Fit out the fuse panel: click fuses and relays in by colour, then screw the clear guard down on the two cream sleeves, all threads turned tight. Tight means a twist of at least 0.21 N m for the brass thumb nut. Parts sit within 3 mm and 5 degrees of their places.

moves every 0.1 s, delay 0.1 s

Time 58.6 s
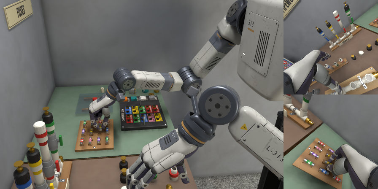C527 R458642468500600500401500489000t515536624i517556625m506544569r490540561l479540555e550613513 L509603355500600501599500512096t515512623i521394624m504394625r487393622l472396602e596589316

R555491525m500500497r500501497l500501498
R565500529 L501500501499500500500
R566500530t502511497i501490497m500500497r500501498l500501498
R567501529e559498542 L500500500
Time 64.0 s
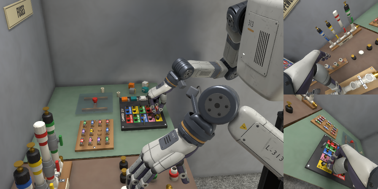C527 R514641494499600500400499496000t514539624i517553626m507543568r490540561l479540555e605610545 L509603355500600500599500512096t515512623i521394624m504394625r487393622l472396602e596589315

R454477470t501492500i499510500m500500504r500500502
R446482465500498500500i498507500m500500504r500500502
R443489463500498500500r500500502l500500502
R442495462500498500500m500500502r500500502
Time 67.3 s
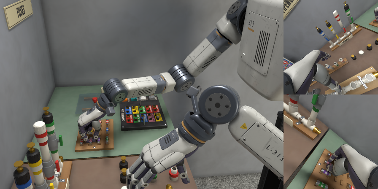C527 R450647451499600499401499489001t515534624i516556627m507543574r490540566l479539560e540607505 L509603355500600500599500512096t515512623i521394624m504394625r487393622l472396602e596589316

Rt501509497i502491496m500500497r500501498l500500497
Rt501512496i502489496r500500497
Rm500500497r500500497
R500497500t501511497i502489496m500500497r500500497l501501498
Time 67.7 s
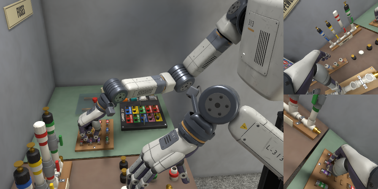C527 R450647451500600499401499489000t515535624i516555625m507543571r490540563l479539557e540607505 L509603355500600500599500512096t515512623i521394624m504394625r487393622l472396602e596589316

R500491500m500500497r500500497l501501498
R506486504m500500497r500500497l501501498
R516483512m500500497r500500497l500500498
R530485522
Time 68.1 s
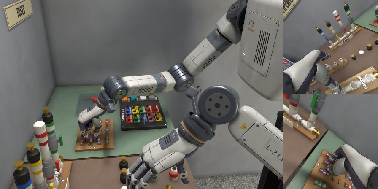C527 R451644452499600499401499489000t515535624i517555625m507543568r490540560l479540555e540607505 L509603355500600500599500512096t515512623i521394624m504394625r487393622l472396602e596589316

R541485530m500500497r500501497l500500498
R548489534
R550493536e536507545
R550498536m500501498r499501499l500501499
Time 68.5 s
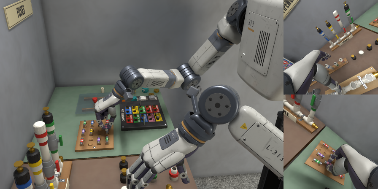C527 R466638463499600499401499489000t515535624i517555625m507543565r490541557l479540552e550611518 L509603355500600500599500512096t515512623i521394624m504394625r487393622l472396602e596589316

R551500537
R551501537
R552502538t502511496m500501499r500501499l500501499
R551504537
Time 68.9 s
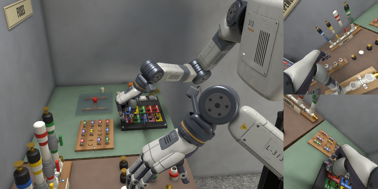C527 R485638477499600499401499489000t515535624i517555625m507545563r490542557l478541552e565611535 L509603355500600500599500512096t515512623i521394624m504394625r487393622l472396602e596589315

R551507537
R546509533
R537510527
R524509517
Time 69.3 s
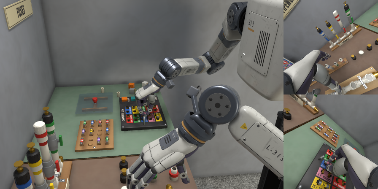C527 R503641491499600499401499489000t515535624i517555626m507545563r490542556l478542551e584605551 L509603355500600500599500512096t515512623i521394624m504394625r487393622l472396602e596589315

R512505509
R503502502
hold
hold
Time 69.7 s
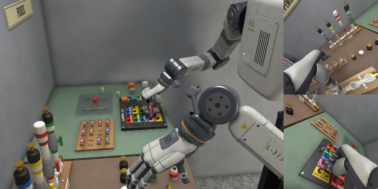C527 R508642494499600499401499489000t515535624i517555626m507545563r490542556l478542551e592601556 L509603355500600500599500512096t515512623i521394624m504394625r487393622l472396602e596589315

R499502500500503499500
R499505500500506500500
R499506499500506500500
R500505499t502508498i501492497r500501500
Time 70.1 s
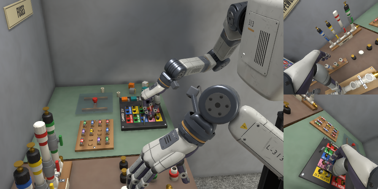C527 R508644494500600499400500494000t515535624i517555626m507545563r490542556l478542551e592603555 L509603355500600500599500512096t515512623i521394624m504394625r487393622l472396602e596589316

Rt500503499i500497499r500501500
Rt500499500i500501500r500499500
Rt500496500i500503500r500499500
hold
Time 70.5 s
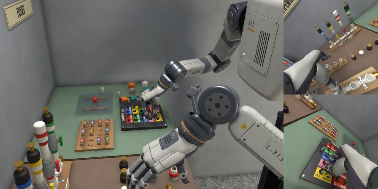C527 R508644494500600499400500495002t515534624i517557626m507545563r490542556l478542551e592604553 L509603355500600500599500512096t515512623i521394624m504394625r487393622l472396602e596589316

hold
Rt500501500
Rt500501500i499503500m500499505r500499502l500498503
R500499500m500499504r500499506l500499503
R500493501501500500500t500499501m500499508l500499504
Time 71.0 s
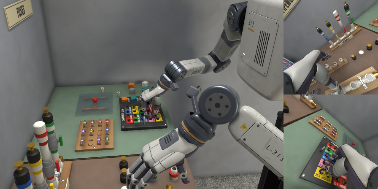C527 R508644494500600499400500495005t516532624i517559626m507545563r490542556l478542551e592604553 L509603355500600500599500512096t515512623i521394624m504394625r487393622l472396602e596589316

R500487501501500499500t500503501i500495500m499499508r500499508l501498507
R500488501
Rt499505500i500494500
Rt499506500i500494500
